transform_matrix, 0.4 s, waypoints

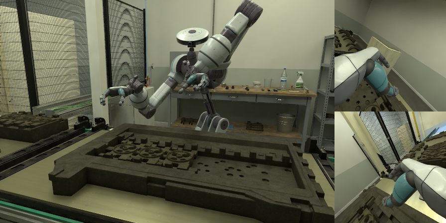R 783 217 1143, 40 79 -47, 92 -37 15, 74, tips 22 11 153, 30 105 155, 6 104 155. L 519 660 1258, 82 42 -39, 36 -91 -21, 53, tips 21 -8 153, 21 -107 155, 9 -55 93. Camera 1097 1595 1411, -43 -87 -23, -90 44 0
right matrix: 0.059 0.916 0.396 0.783 0.487 -0.373 0.790 0.217 0.871 0.146 -0.468 1.143; gripper: 0.074; thumb: 0.022 0.011 0.153; index: 0.030 0.105 0.155; middle: 0.006 0.104 0.155
left matrix: 0.444 0.360 0.821 0.519 -0.036 -0.908 0.417 0.660 0.895 -0.214 -0.390 1.258; gripper: 0.053; thumb: 0.021 -0.008 0.153; index: 0.021 -0.107 0.155; middle: 0.009 -0.055 0.093

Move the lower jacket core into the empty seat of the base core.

right matrix: 0.102 0.978 0.182 0.760 0.801 -0.189 0.568 0.317 0.590 0.088 -0.802 1.083; gripper: 0.066; thumb: 0.022 0.015 0.153; index: 0.030 0.101 0.155; middle: 0.006 0.101 0.155
left matrix: 0.694 0.020 0.719 0.544 -0.159 -0.971 0.181 0.679 0.702 -0.240 -0.671 1.185; thumb: 0.021 -0.007 0.153; index: 0.022 -0.107 0.154; middle: 0.009 -0.054 0.094
